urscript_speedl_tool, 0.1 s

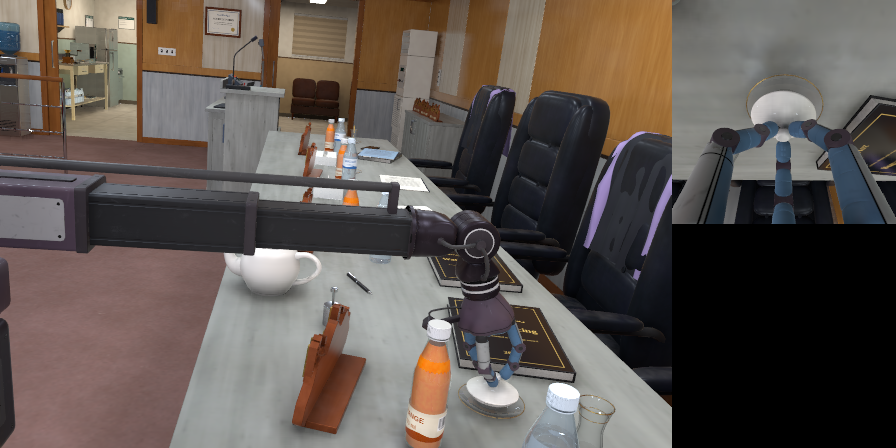R 308 484 880, 30 95 2, 41 -15 90, 15, tips 0 -16 146, 13 7 146, -14 7 146. Camera 547, 2 27 96, 100 -9 0

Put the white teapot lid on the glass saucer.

speedl(in_tool([0.002, -0.001, 0.010, 0.00, 0.00, 0.00]), a=5)
rq_move(254)
set_thumb([0.000, 0.000, 0.000])
set_index([0.000, 0.000, 0.000])
set_middle([0.000, 0.000, 0.000])
